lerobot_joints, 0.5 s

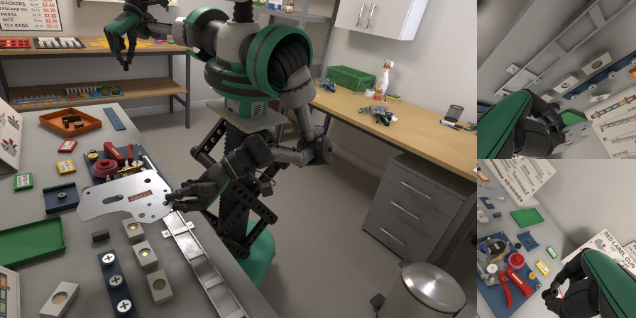R joints 87 61 -53 137 81 -92 54, 364 -125 305, -1 1 -100, 94 34 -1, 2, tips 15 35 124, 16 59 125, 6 45 63, -10 42 56, -22 42 51. L joints -23 16 30 134 55 -60 164, 431 349 127, 98 -16 9, -6 18 98, 0, tips 14 -42 124, 22 -53 124, 6 -53 125, -10 -43 56, -22 -42 51. Torso joints 303. Base. Camera 632 815 537, -54 -67 -51, -81 58 10
{"right_j1.pos": 86.7, "right_j2.pos": 60.9, "right_j3.pos": -52.6, "right_j4.pos": 137.4, "right_j5.pos": 80.8, "right_j6.pos": -91.8, "right_j7.pos": 53.6, "right_grip.pos": 2, "right_thumb_x.pos": 15.1, "right_thumb_y.pos": 34.7, "right_thumb_z.pos": 124.2, "right_index_x.pos": 15.9, "right_index_y.pos": 58.7, "right_index_z.pos": 125.3, "right_middle_x.pos": 6.4, "right_middle_y.pos": 44.8, "right_middle_z.pos": 63.0, "right_ring_x.pos": -9.7, "right_ring_y.pos": 42.1, "right_ring_z.pos": 56.0, "right_little_x.pos": -21.8, "right_little_y.pos": 41.5, "right_little_z.pos": 51.2, "left_j1.pos": -23.2, "left_j2.pos": 16.4, "left_j3.pos": 30.4, "left_j4.pos": 133.9, "left_j5.pos": 54.5, "left_j6.pos": -60.3, "left_j7.pos": 164.4, "left_grip.pos": 0, "left_thumb_x.pos": 14.0, "left_thumb_y.pos": -41.7, "left_thumb_z.pos": 124.0, "left_index_x.pos": 22.3, "left_index_y.pos": -52.8, "left_index_z.pos": 124.5, "left_middle_x.pos": 5.6, "left_middle_y.pos": -52.9, "left_middle_z.pos": 125.1, "left_ring_x.pos": -9.8, "left_ring_y.pos": -43.3, "left_ring_z.pos": 55.7, "left_little_x.pos": -22.0, "left_little_y.pos": -41.8, "left_little_z.pos": 50.8, "t1.pos": 302.9, "forward.pos": 0.0, "left.pos": 0.0, "turn_left.pos": 0.0}

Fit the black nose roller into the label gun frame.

{"right_j1.pos": 99.9, "right_j2.pos": 29.8, "right_j3.pos": -69.0, "right_j4.pos": 126.2, "right_j5.pos": 71.2, "right_j6.pos": -101.9, "right_j7.pos": 80.3, "right_grip.pos": 0, "right_thumb_x.pos": 17.1, "right_thumb_y.pos": 46.7, "right_thumb_z.pos": 120.3, "right_index_x.pos": 17.2, "right_index_y.pos": 47.0, "right_index_z.pos": 121.5, "right_middle_x.pos": 6.3, "right_middle_y.pos": 44.9, "right_middle_z.pos": 63.1, "right_ring_x.pos": -10.7, "right_ring_y.pos": 43.1, "right_ring_z.pos": 56.0, "right_little_x.pos": -21.3, "right_little_y.pos": 41.0, "right_little_z.pos": 51.9, "left_j1.pos": -23.3, "left_j2.pos": 16.4, "left_j3.pos": 30.6, "left_j4.pos": 134.0, "left_j5.pos": 54.9, "left_j6.pos": -60.2, "left_j7.pos": 164.2, "left_grip.pos": 0, "left_thumb_x.pos": 22.8, "left_thumb_y.pos": -84.4, "left_thumb_z.pos": 96.2, "left_index_x.pos": 19.0, "left_index_y.pos": -33.1, "left_index_z.pos": 114.6, "left_middle_x.pos": 3.7, "left_middle_y.pos": -29.7, "left_middle_z.pos": 109.9, "left_ring_x.pos": -9.9, "left_ring_y.pos": -43.5, "left_ring_z.pos": 55.6, "left_little_x.pos": -21.7, "left_little_y.pos": -41.9, "left_little_z.pos": 50.8, "t1.pos": 302.4, "forward.pos": 0.0, "left.pos": 0.0, "turn_left.pos": 0.0}
